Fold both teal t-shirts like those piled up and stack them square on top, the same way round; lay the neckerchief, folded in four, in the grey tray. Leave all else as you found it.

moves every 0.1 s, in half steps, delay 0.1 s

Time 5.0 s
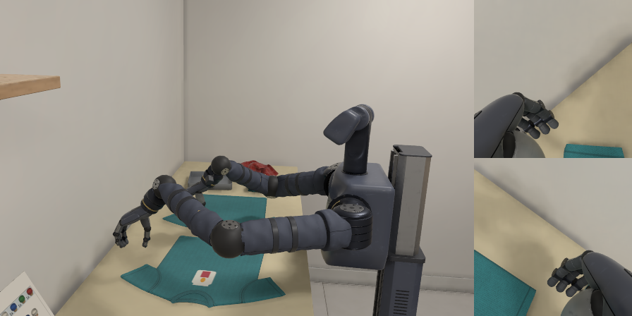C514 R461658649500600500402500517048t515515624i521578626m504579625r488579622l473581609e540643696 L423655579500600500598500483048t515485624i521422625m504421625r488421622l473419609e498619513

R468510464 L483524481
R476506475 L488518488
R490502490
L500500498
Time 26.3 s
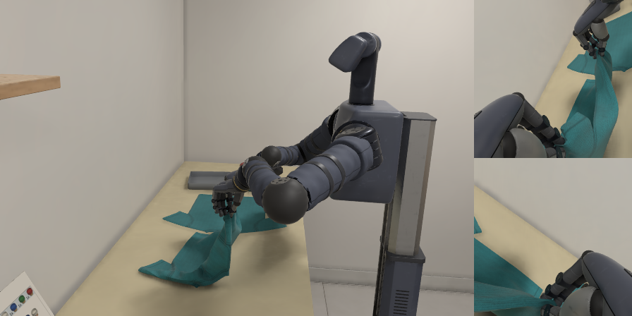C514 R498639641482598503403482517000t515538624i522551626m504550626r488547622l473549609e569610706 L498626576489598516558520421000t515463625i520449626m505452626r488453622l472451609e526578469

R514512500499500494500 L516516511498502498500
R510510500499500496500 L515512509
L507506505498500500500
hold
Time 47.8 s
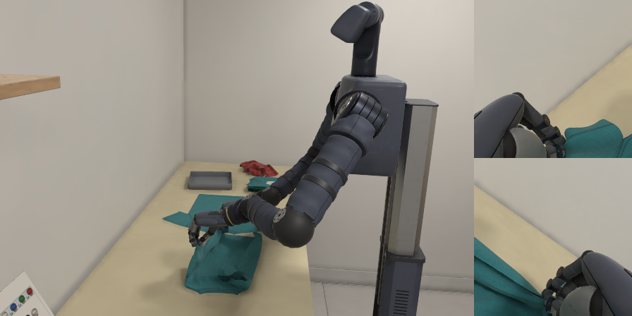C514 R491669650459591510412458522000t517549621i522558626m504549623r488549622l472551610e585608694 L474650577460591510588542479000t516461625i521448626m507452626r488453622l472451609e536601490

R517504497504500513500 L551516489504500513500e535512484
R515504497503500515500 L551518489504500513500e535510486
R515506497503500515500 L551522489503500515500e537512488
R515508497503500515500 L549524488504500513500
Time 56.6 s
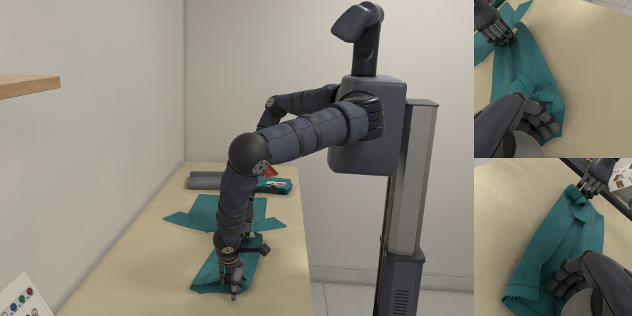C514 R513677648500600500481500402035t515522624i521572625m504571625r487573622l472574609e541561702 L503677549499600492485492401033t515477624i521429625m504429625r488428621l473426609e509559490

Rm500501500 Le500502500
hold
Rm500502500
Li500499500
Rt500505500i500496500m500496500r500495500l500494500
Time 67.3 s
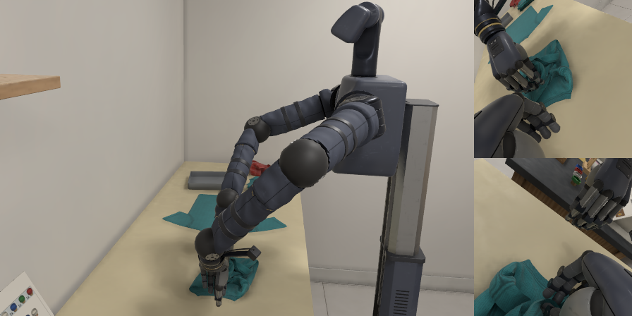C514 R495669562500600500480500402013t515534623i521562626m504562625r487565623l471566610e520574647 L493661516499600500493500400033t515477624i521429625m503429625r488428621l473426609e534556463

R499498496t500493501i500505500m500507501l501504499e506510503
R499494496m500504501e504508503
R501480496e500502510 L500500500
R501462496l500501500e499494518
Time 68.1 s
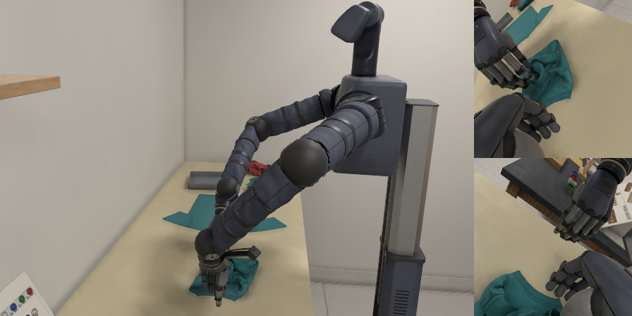C514 R494657561500600500480500402032t515523625i521570626m504570626r488571622l472573609e520575652 L493661516499600500493500400033t515477624i521429625m503429625r488428621l473426609e534556463

R511460528494502501500e516512558
R518462550494504501500e529526576
R526466570494504501500e545536591
R531470580494504501500e560540598
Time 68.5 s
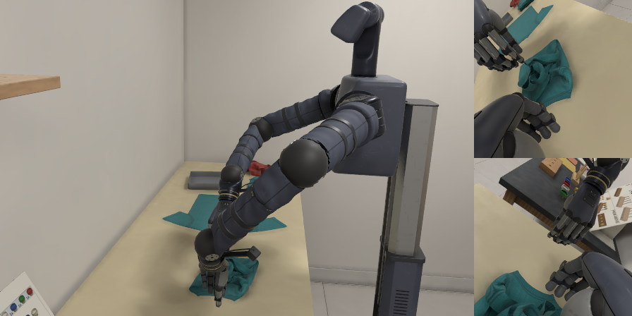C514 R497649568499600496479496402032t515523625i521570626m504570626r488571622l472573609e524577664 L493661516500600500493500400033t515477624i521429625m503429625r488428621l473426609e534556463

R532480583494504501500e573546592
R533488581494506501500e581548583
R534496575496510499500e581544569
R532500571500514500500e579538557
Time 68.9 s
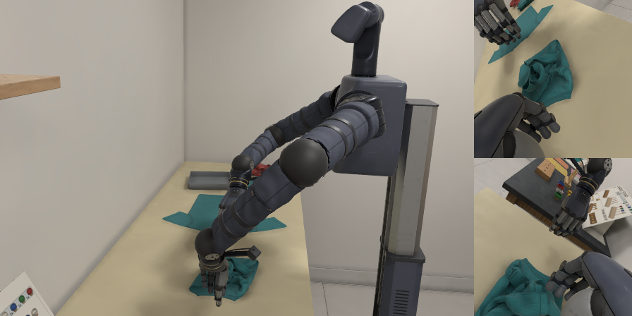C514 R504644586497600491474491404032t515523625i521570626m504570626r488571622l472573609e539587684 L493661516499600500493500400033t515477624i521429625m503429625r488428621l473426609e534556463

R531502566500516500500e581532547
R529502564500516498500e582530541
R530502560500514498500e579526534
R530504558500514500500e578520532
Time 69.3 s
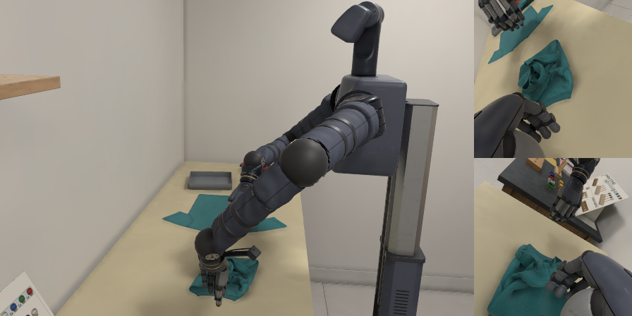C514 R511645601497600491463491408032t515523625i521570626m504570626r488571622l472573609e557594695 L493661516499600500493500400033t515477624i521429625m503429625r488428621l473426609e534556463

R527504553500514500500e572512527
R526504549500512500500e567508522
R523504543502510500500e558506518
R520504536502508500500e549504513
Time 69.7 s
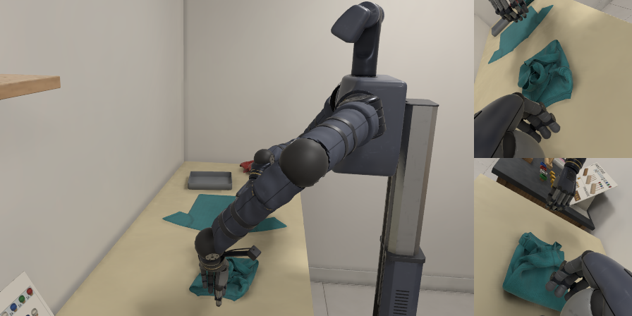C514 R517645612496600492454491412032t515523625i521570626m504570626r488571622l472573609e574598701 L493661516499600500493500400033t515477624i521429625m503429625r488428621l473426609e534556463

R511502520e527502507
hold
hold
hold
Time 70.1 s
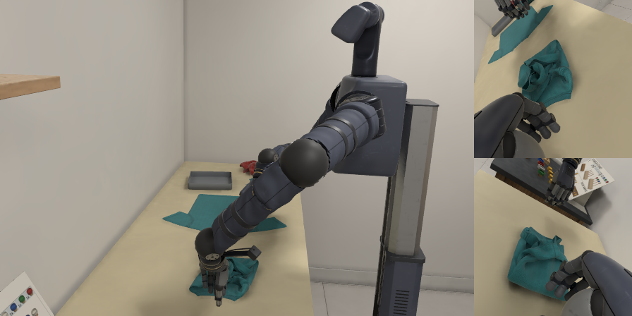C514 R519646616495600492452491413032t515523625i521570626m504570626r488571622l472573609e581598703 L493661516499600500493500400033t515477624i521429625m503429625r488428621l473426609e534556463

hold
R498502502498500500500t500505500i500495500m500495500r500496500l500495500 L502490513500498500500t500496500i500503500m501505500r500504500l500504500
R498506502t500506500i500494500r500495500e511508496 L504480525500496500500t500495500i500504500r500505500l500505500
R495508503496498501500t500506500i500493500m500494500r500495500l500495500e514512492 L503476531500494500500i500504500m500505500r500505500l500505500
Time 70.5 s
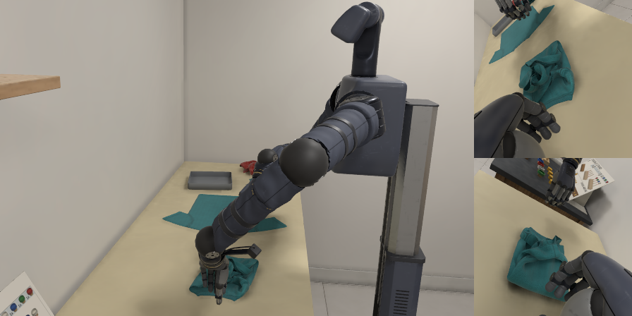C514 R518646616496600492452491413027t515526625i521568626m504568626r488569622l472570609e580598703 L493659518499600500494500400029t515475624i521431625m504431626r488430621l473428609e534555463

R496508501496498501500t500505500i500493500m500494500r500495500l500495500e513510494 L504474535500492500500t500496500i500504500m500505500r500505500l500505500
R493508503495498503500t500505500i500493500m500494500r500495500l500495500e509504497 L506472538500492498500t500496500i500504500m500505500r500505500l500505500e503490496
R493508503495498503500t500505500i500493500m500494500r500495500l501495500 L505470541500492500500t500496500i500504500m500506500r500505500l500505500e505496497
R493510503495498503500t500505500i500493500m500494500r500495500l501495500 L504472545500492500500t500496500i500504500m500506500r500505500l500505500
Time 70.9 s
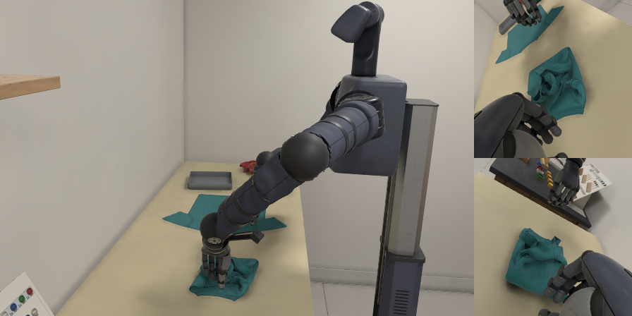C514 R517648616494599488454487412012t515532625i521559626m504560626r488562622l472564609e583600702 L494654525500600500500500400018t515470624i521436625m504438626r488437621l472435609e534553463

R493510503495498503500t500505500i500493500m500494500r500495500l500495500 L504474549502492500500t500496500i500504500m500506500r500505500l500505500
R493512505494496501500t500505499i500494499m500494499r500495500l500495500 L505478554502492500500t500496500i500505500m500506500r500505500l500505500e489494506
R491510503494496501500t499506500m500495500r500495500l500495500 L506482556500490500500t500496500i500505500m500506500r500505500l500505500e484494509
R491510503493496503500r500495500l500495500 L506486558500490500500t500496500i500505500m500506500r500505500l500505500e479500515
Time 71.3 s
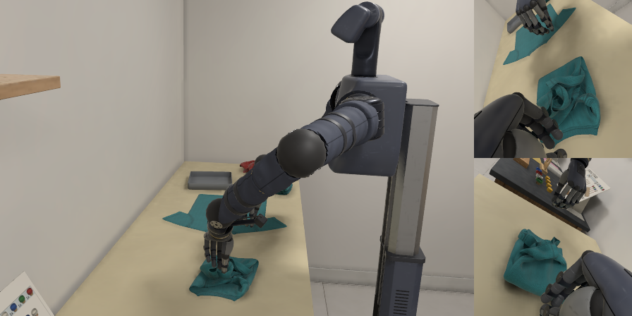C514 R515650617493599484456483412000t515538624i521551626m504553625r488556622l472557609e583600702 L495648536500600500506500400007t515465624i521441625m504445626r488443622l472441609e532551463

R493510503493496503500t500505500m500498500r500496500 L508492560500492500500t500496500i500505500r500505500l500505500e477508518
R491512505493498503500t501508497i499495498m500497498 L509498565500492500500t500496500i500505500r500504500e469510525
R491512503493498503500t502515494i499491497m500496498 L506500568500492500500t499496500i500505500e464510530
R491514503493496503500t501508497i499494498m500498499 L508502572500494500500t499495500e466520533
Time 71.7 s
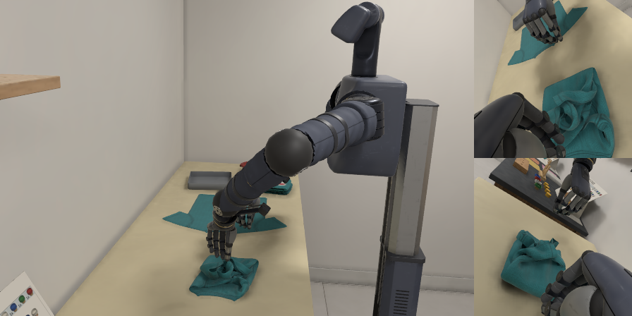C514 R513652617491597479458478412000t515542624i521551626m504550625r488551622l472553609e583599703 L497647550499600500513500401000t516461624i521447626m504450626r488449622l472447609e527552468

R491514505493496503500t501503499i500496499m500499500 L508502572500494500500t500493498i499504499m500502499e472530530
R491510503495496503500t501502499i499497499 L507502564500494500500t502485494i499509496m500503497e481538525
R494508501496498501500t500502499i500497499 L507502554502494500500m500503498e492548521
R494508501496498501500 L507504550t501491497i500506498m500502499e514576511
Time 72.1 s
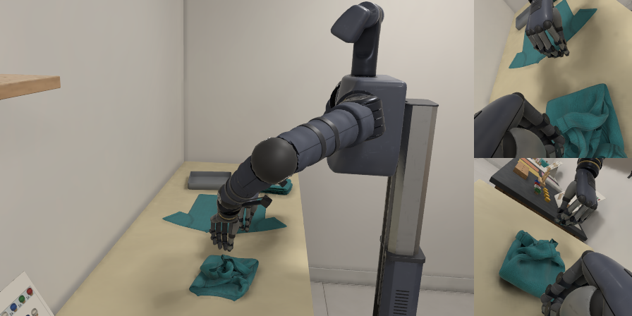C514 R512655618490596475461473412000t515541624i521551626m504550625r488551622l472553609e582600702 L498647565500600500517500401000t515457624i521449626m504451625r488449622l472447609e521558475

R493510503495498503500 L506504550500496500500t501498499i500503499m500501500e532606512
R493508503495498503500t501504499 L506506550500494500500t500499499m500501500e539612519
R493510505493498503500i499497499 L505504552500494500500e539608531
R491510505493496503500 L505506554500494500500e539602541
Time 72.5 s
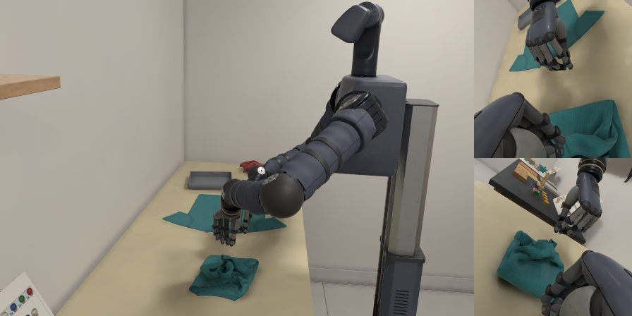C514 R510657618489595471463469412000t515541624i522551626m504549625r488551622l472553609e582601701 L500649576500600500520500402000t515458624i522449626m504451625r488449622l472447609e526578478

R491512503493496503500 L505512552500494502500e536590547
R492512501493496503500 L506522548500494502500e534578549
R493512503 L507534544502494500500e528564548
R493510503496498501500t501503499i500498499 L506544538502494500500e527552543
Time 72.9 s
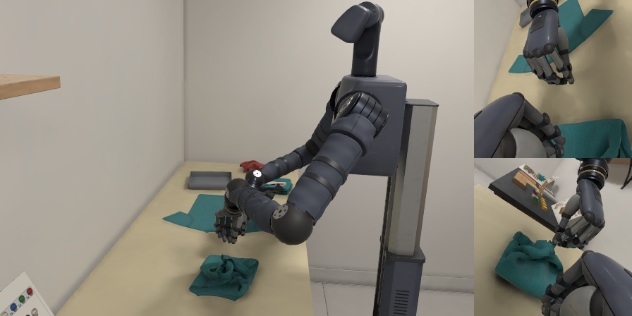C514 R508660618487593466466464413000t515541624i521551626m504549625r488551622l472553609e583602699 L501652587500600500524500403000t514459624i522449625m504451625r488449622l472447609e533598488

R493510503493498503500 L503548527500494502500e532546536
R493510503493496503500 L504548513500496502500e536540529
R493510503i500497499 L504546503e537534521
R494508501498498502500 L500542498e535528518
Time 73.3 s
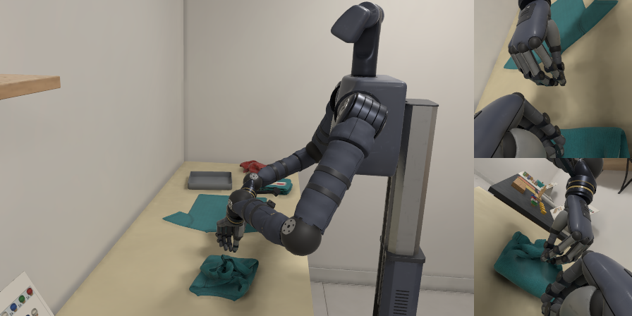C514 R507662619487592462469460414000t515541624i521551626m504549625r488551622l472553609e583605697 L502663591500600500528500404000t514459624i522449625m504451625r488449622l472447609e540608496

R496506501496498501500t501504499 L501538496e534524516
R496506501496498501500 L501536494e532522516
R496504501i499497499 L501526496e525516510
L502510498t501496499i499503499m500502499r500502500l500501500
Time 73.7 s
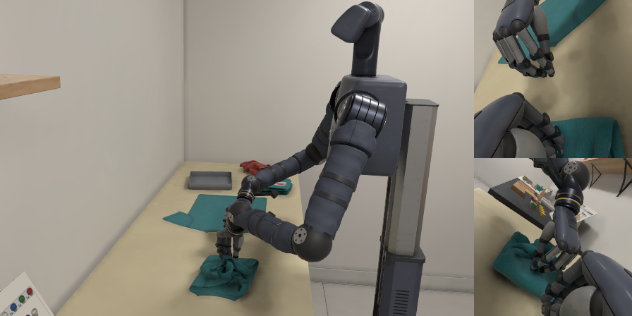C514 R505663619486591460470458414000t515542624i522551626m504549625r488551622l472553609e582606695 L502671590500600500528500404000t514459624i522449625m504451625r488449622l472447609e548614500

Lt502485495i499509497m501507498r500504500l500504500
L500500500t504475489i498514494m501509496
Rt500503499i500497499 Lt504472487i498516493m501509496
Lt504474487i498516492
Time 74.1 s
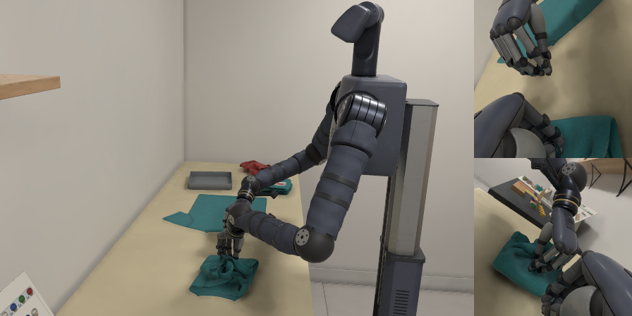C514 R505663619486591460470458414000t515541624i521551626m504549625r488551622l472553609e582606695 L502672590500600500528500404000t514455623i521449626m504453625r488453622l472450609e549614500

Li499517492
Lm501509495
hold
Rt501504499
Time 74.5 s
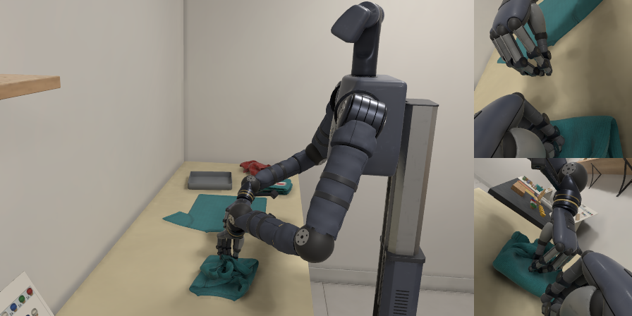C514 R505663619486591460470458414000t514541624i521551626m504549625r488551622l472553609e582606695 L502672591499600500528500404000t513454623i520448626m502454625r488453622l472451609e549614500

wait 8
Rt501503499
hold
hold
hold
hold
hold
hold
hold
R499504492t501504499 L500500498496500499500
R497506483 L500500498490500496500
R494508479 L500500498489500496500
R492508476t500503499 L500500498487500496500
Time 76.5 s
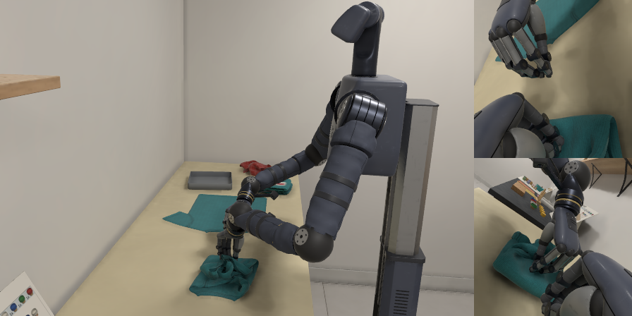C514 R505664617487591460470458414000t515542624i521551626m504549625r488551622l472553609e582607694 L502672590501600497528497404000t513454623i520448626m502454625r488453622l472451609e548614501

R493510472 L501500496485500495500
R491510470 L501498492485500495500
R491510468t501503499 L502498490483500495500
R491508468 L502500488483500495500
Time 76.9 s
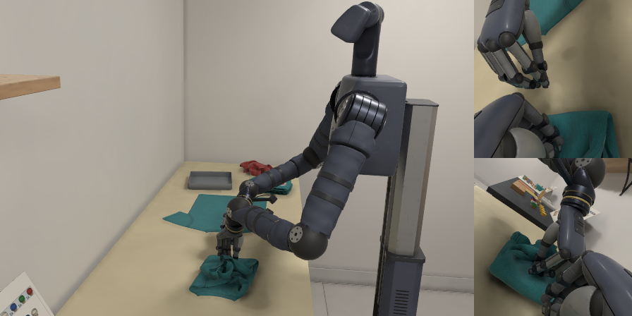C514 R503666612486591460470458414000t514541624i521551626m504549625r488551622l472553609e579609690 L503672589504599486527486405000t513454623i520448626m502454625r488453622l472451609e545614504

R491510468498500502500t501504499 L504500487485500495500
R491508470495500503500 L505500485488500498500
R493508470496500501500 L505500483490500498500
R494506475496500501500t501503499 L506500479490500496500
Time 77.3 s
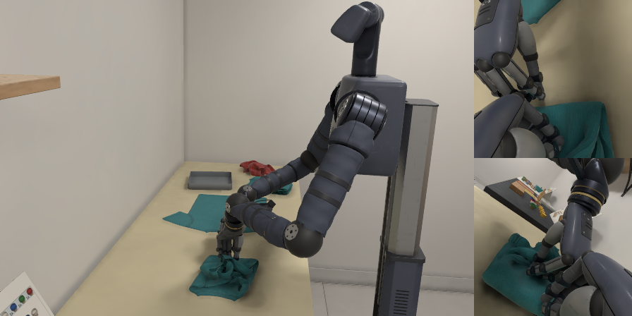C514 R501668605486590458471456415000t515542624i521551626m504549625r488551622l472553609e576612685 L503672585507597475527474407000t513454622i520448626m502454625r488453622l472451609e543614506

R494506477496500501500 L506498477492500497500
R495506483 L506498475492500499500
R496512487498500502500 L506500475492500499500
R499520494t501504499 L506500477492500497500
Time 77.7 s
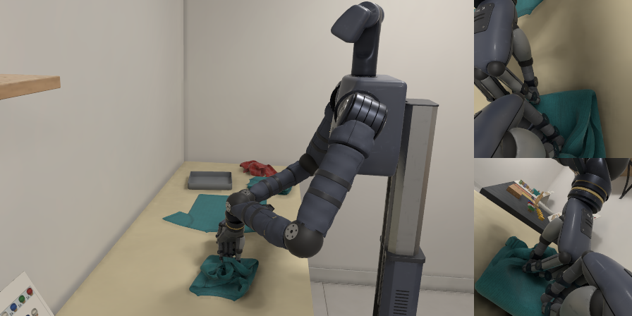C514 R500670600485588456471453416000t515541624i521551626m504549625r488551622l472553609e575614681 L505671580508595469526468409000t513454622i520448626m502454625r488453622l472451609e543613504

R501524496t501508497i499492497m500498499r500496500l500496500 L505498481494500497500
R500522498t502519492i498487495m501495498 L503498482496500499500
R500514498t504529486i498482492m501492496 L502500488
Rt505527486i498482492m501493496 L501500496498500500500
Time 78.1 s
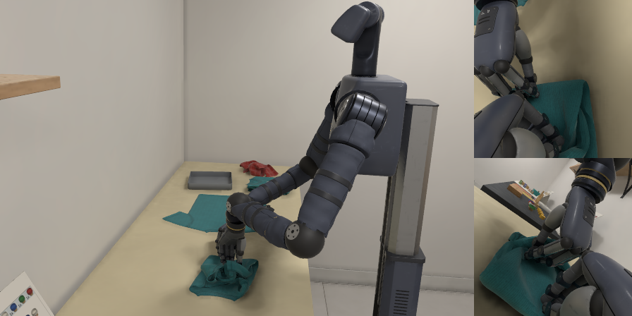C514 R500674599485588455471453417000t514543624i521551626m504549625r487548622l472550609e575616678 L506671575510593465526464411000t513454622i520448626m502454625r488453622l472451609e544612501

hold
hold
hold
Rt504524488
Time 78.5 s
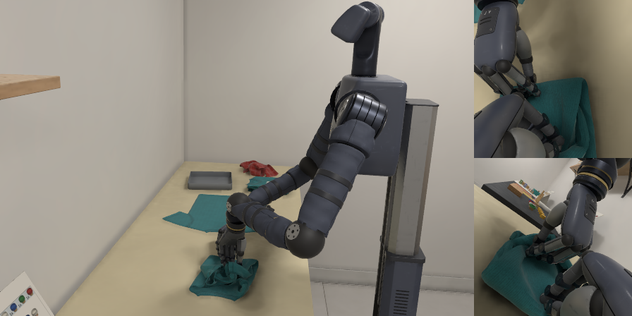C514 R500675598485588455471453417000t515546623i523550626m505549625r488547622l472549609e575616677 L506671575510593464526463411000t513454622i520448626m502454625r488453622l472451609e543612501

hold
Ri496482492m500492496
hold
Rt504525487
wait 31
R500502500 L501500494
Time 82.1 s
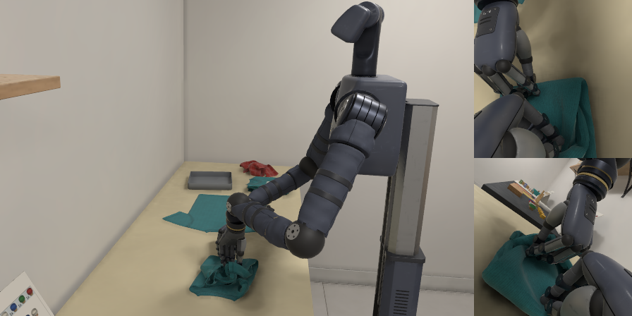C514 R500675598485588455471453417000t513546623i522549625m504549625r488547622l472549609e575616677 L506671575510593464526463411000t513454622i520448626m502454625r488453622l472451609e543612501

R500504500 L504500489
L505500485
R500500500 L505500485
L503500482
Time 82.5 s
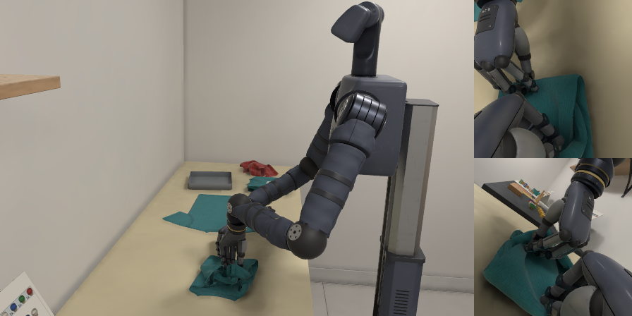C514 R500675598485588455471453417000t513546623i522549625m504549625r488547622l472549609e575616677 L507671572510593464526463411000t513454622i520448626m502454625r488453622l472451609e544612499

L503500480
L506500479e502490478
L508500477
L506500477
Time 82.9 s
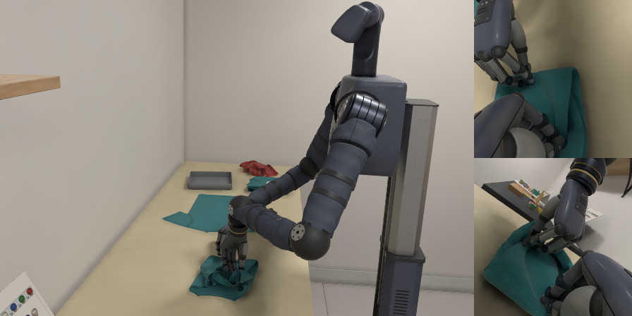C514 R500675598485588455471453417000t513546623i522549625m504549625r488547622l472549609e575616677 L507671568510593464526463411000t513454622i520448626m502454625r488453622l472451609e545610495

L506500477
L506500479
L505500481
L503500480
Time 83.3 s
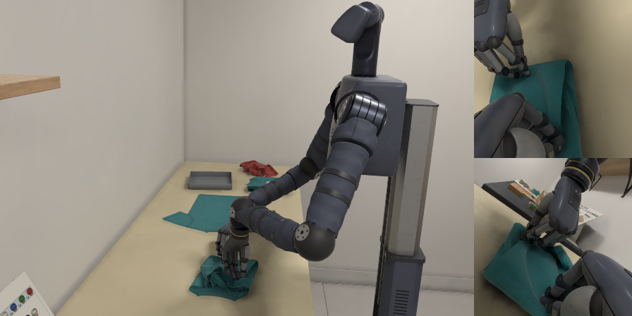C514 R500675598485588455471453417000t513546623i522549625m504549625r488547622l472549609e575616677 L509671563510593464526463411000t513454622i520448626m502454625r488453622l472451609e547609491

L503500482
L503500484
L504500489
hold
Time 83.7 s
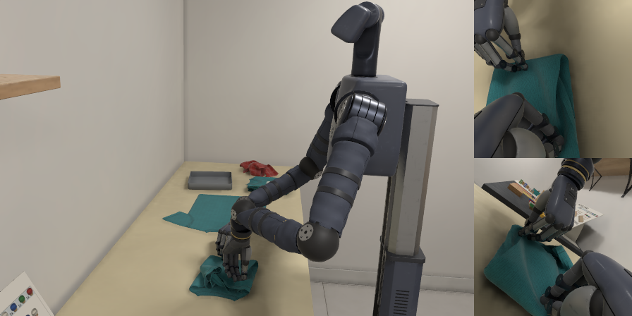C514 R500675598485588455471453417000t513546623i522549625m504549625r488547622l472549609e575616677 L510671560510593464526463411000t513454622i520448626m502454625r488453622l472451609e549607488

L500500498
hold
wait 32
L500502490502500500500
L499504482
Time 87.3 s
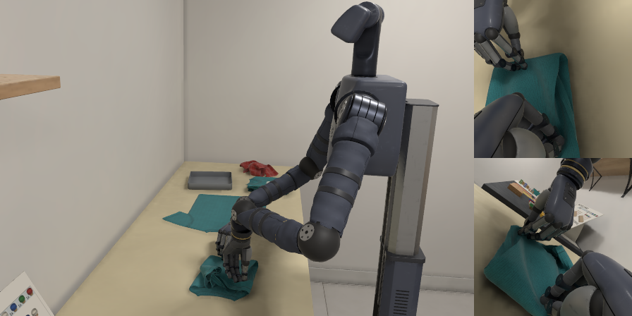C514 R500675598485588455471453417000t513546623i522549625m504549625r488547622l472549609e575616677 L510671559510593464526463411000t513454622i520448626m502454625r488453622l472451609e549607487

L500506476504500501500
L499506473504500501500
L497504469504502501500
L496504467506504501500
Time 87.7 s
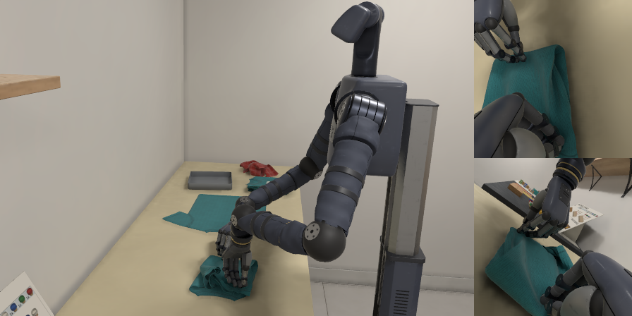C514 R500675598485588455471453417000t513546623i522549625m504549625r488547622l472549609e575616677 L509672554509594467526465410000t513454622i520448626m502454625r488453622l472451609e551605483

L495502469506504501500
L497496473504506503500
Ri497482492 L495480481504508503500
L496464489502506500500
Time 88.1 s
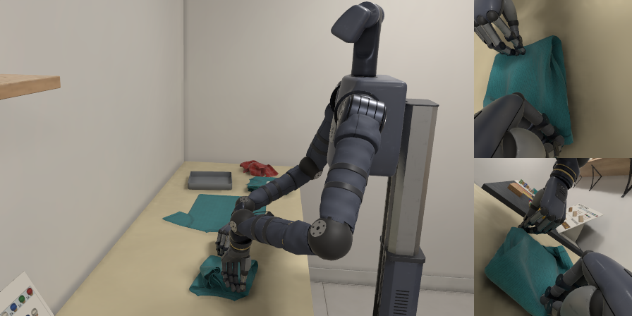C514 R500675598485588455471453417000t513546623i522549625m504549625r488547622l472549609e575616677 L508672547507595470523469408000t513454622i520448626m502454625r488453622l472451609e553601477

L495460495500506500500
L494464501498508500500e481484493
L490472510500510498500
L487478518500510498500t503491497i500509497m502499499r500496500l500496500
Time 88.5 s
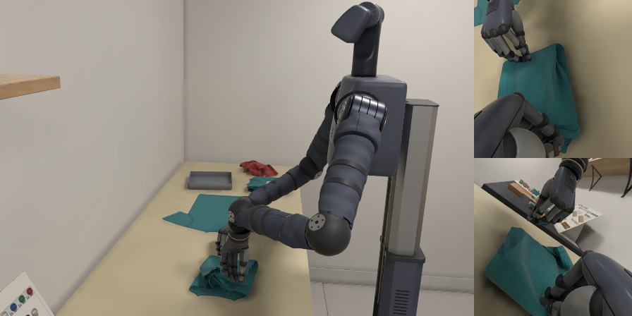C514 R500675598485588455471453417000t513546623i522548625m504549625r488547622l472549609e575616677 L507664547505595470517469406000t513454622i520448626m502454625r488453622l472451609e551597474

L487482530500510500500t502497498i501505498m501498499
L485484538500512500500t501504500i501502499m501497500
L484486546500512500500t500502500i501503499
L481488551500510500500
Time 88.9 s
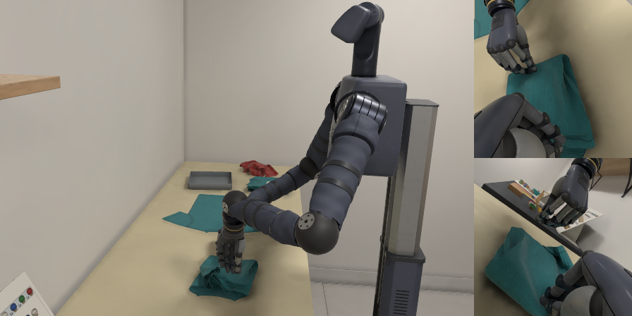C514 R500675598485588455471453417000t513546623i522548625m504549625r488547622l472549609e575616677 L504660554503595470509470405000t514456623i522448626m504451625r488450622l472447609e546599479

L481490551500510500500
L483490552500510500500
L485494548500510500500
L486498544502512500500
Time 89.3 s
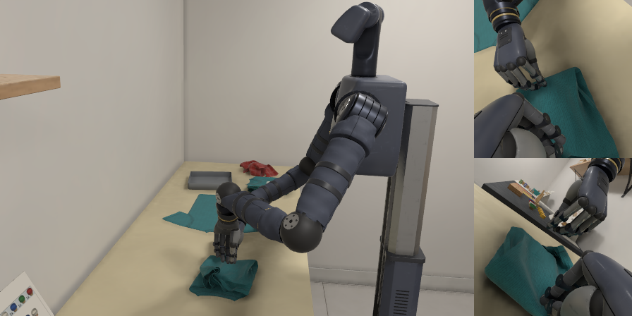C514 R499675598485588455471453417000t513546623i522548625m504549625r488547622l472549609e575616677 L500658565501595469502469405000t514457623i522448626m504450625r488449622l472447609e539602488

L486504542502510500500
L488508545504508501500t500499499
L490514543504508501500m500501500
L489516539504508501500
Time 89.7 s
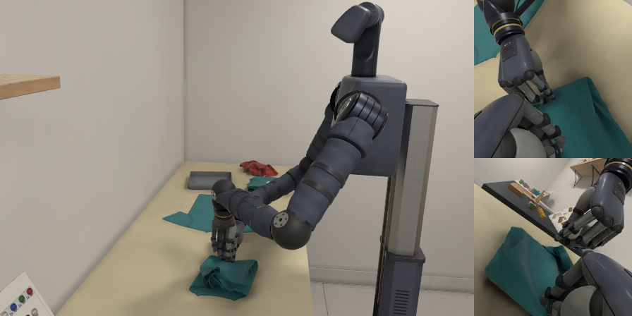C514 R499675598485588455471453417000t513546623i522548625m504549625r488547622l472549609e575616677 L497659575498596471495471404000t514457623i522448626m504450625r488449622l472447609e534605497

L491518531504508501500t500499500
L494522523504508499500
L496522513
L497522506502502500500
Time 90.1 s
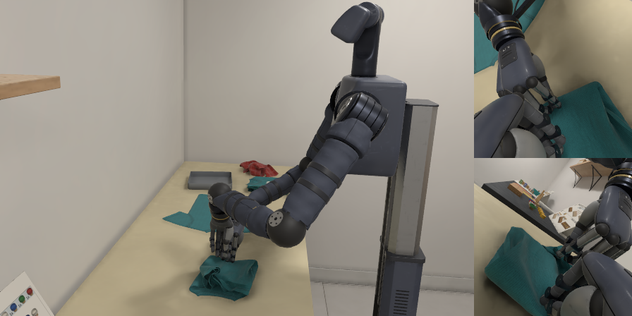C514 R500675598485588455471453417000t513546623i522548625m504549625r488547622l472549609e575616677 L495664581497596474489474404000t514457623i522448626m504451625r488449622l472447609e532607504

L500526502
L500528502
L500526502
L500524502
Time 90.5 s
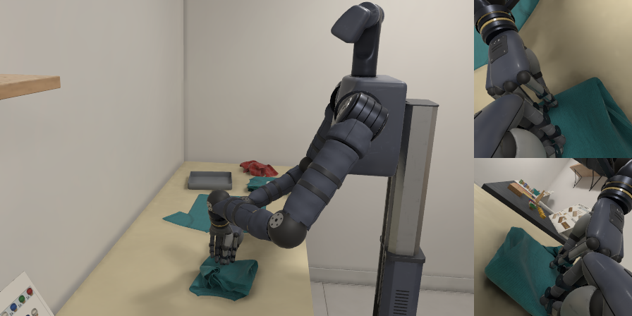C514 R500675598485588455471453417000t513546623i522548625m504549625r488547622l472549609e575616677 L495669582497597474489474404000t514457623i522448626m504451625r488449622l472447609e533608505

L500514500
Lt501494498i499505498m501505499r500504500l500504500
Lt502483493i498511495m501508497
Lt504473487i497516492m501510495
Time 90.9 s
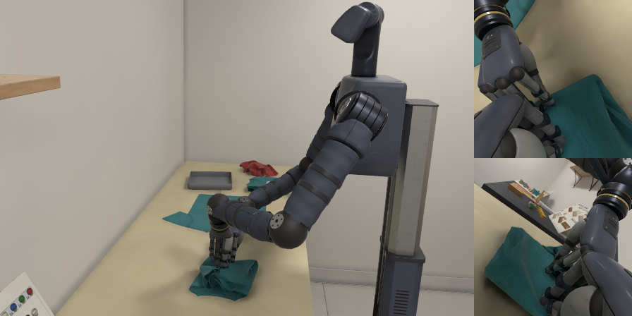C514 R500675598485588455471453417000t513546623i522548625m504549625r488547622l472549609e575616677 L495672582497597474489474404000t515457623i522449626m504452625r488451622l472449609e534609506

hold
Lt504476488i497516493
Li495514494m502508496
Lt504483491
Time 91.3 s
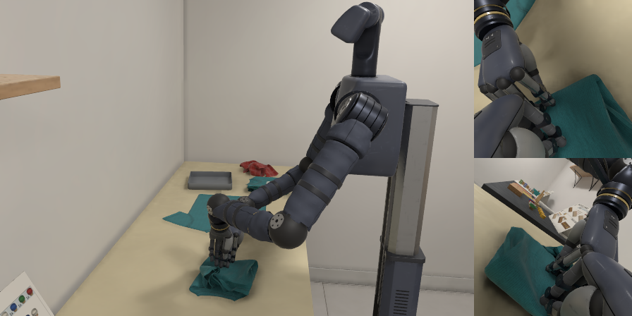C514 R500675598485588455471453417000t513546623i522548625m504549625r488547622l472549609e575616677 L495672582497597474489474404000t513447620i521451625m503454625r488453622l472451609e534609506

Li498515493
Lt503483491
hold
Li495513494
hold
